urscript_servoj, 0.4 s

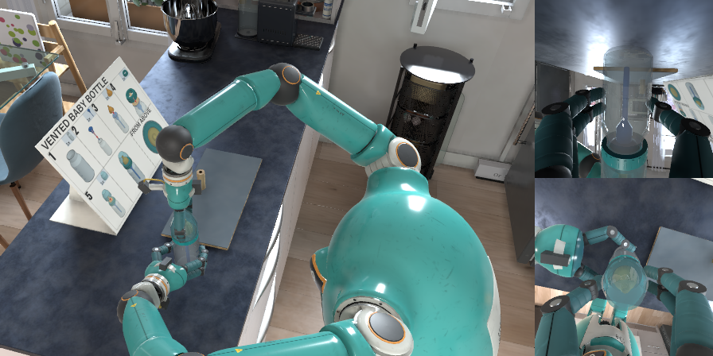R joints 141 33 -95 76 124 -85 136, 482 54 156, 1 1 -100, 38 -93 0, 52, tips 0 -34 145, 12 34 146, -12 35 146. L joints -61 146 63 97 21 42 -27, 477 54 66, 0 -94 -34, 100 0 1, 55, tips 0 40 145, 12 -33 146, -12 -32 146. Torso joints 424. Base. Camera 106 693 995, 20 -70 -69, -95 -32 4
servoj([2.4618, 0.5726, -1.6519, 1.3282, 2.1585, -1.4867, 2.3786]) # right
rq_move(150) # right
set_thumb([0.000, -0.034, 0.145]) # right
set_index([0.012, 0.034, 0.146]) # right
set_middle([-0.012, 0.035, 0.146]) # right
servoj([-1.0716, 2.5491, 1.1079, 1.6994, 0.3683, 0.7293, -0.4753]) # left
rq_move(143) # left
set_thumb([0.000, 0.040, 0.145]) # left
set_index([0.012, -0.033, 0.146]) # left
set_middle([-0.012, -0.032, 0.146]) # left
set_torso([0.424])
set_base([0.000, 0.000, 0.0000])

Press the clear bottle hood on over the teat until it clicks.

servoj([2.4663, 0.5705, -1.6447, 1.3162, 2.1622, -1.5017, 2.3745]) # right
rq_move(181) # right
set_thumb([0.000, -0.010, 0.138]) # right
set_index([0.012, 0.015, 0.142]) # right
set_middle([-0.012, 0.014, 0.141]) # right
servoj([-1.0694, 2.5461, 1.1084, 1.7033, 0.3677, 0.7279, -0.4753]) # left
rq_move(174) # left
set_thumb([0.000, 0.007, 0.137]) # left
set_index([0.012, -0.007, 0.138]) # left
set_middle([-0.012, -0.007, 0.139]) # left
